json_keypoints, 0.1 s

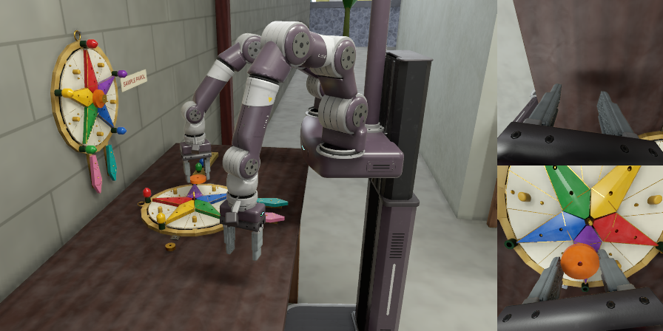R 499 -6 93, 0 -1 -100, 93 37 0, 55. L 317 432 94, 0 0 -100, 93 -36 0, 58. Base. Camera 253 1251 642, 5 -93 -37, -100 -5 -2
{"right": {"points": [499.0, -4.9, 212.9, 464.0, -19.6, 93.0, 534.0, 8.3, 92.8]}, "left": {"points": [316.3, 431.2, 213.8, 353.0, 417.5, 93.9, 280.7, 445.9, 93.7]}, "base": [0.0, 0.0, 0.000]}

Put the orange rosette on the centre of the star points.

{"right": {"points": [503.9, 40.4, 211.9, 471.8, 27.7, 91.8, 536.3, 53.4, 92.0]}, "left": {"points": [316.4, 431.4, 213.7, 353.1, 417.7, 93.8, 280.8, 446.0, 93.6]}, "base": [0.1, 0.0, 0.000]}
